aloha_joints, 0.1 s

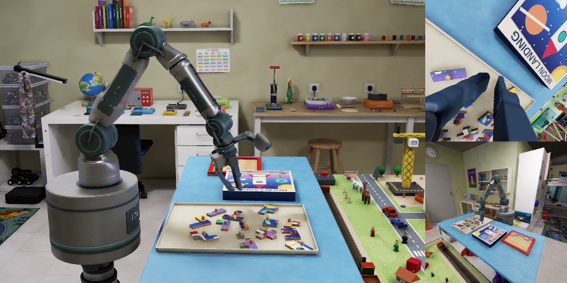R joints 1 26 119 23 23 38, 552 23 885, 24 14 -96, 83 48 28, 15. Torso joints 137. Base. Camera 753 -1665 1475, -16 96 -24, 99 17 -1
[0.026, 0.455, 2.079, 0.396, 0.393, 0.667, 0.16, 0.137, 0.000, 0.000, 0.000]

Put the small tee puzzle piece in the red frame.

[0.156, 0.495, 2.004, 0.398, 0.453, 0.542, 0.16, 0.137, 0.000, 0.000, 0.000]
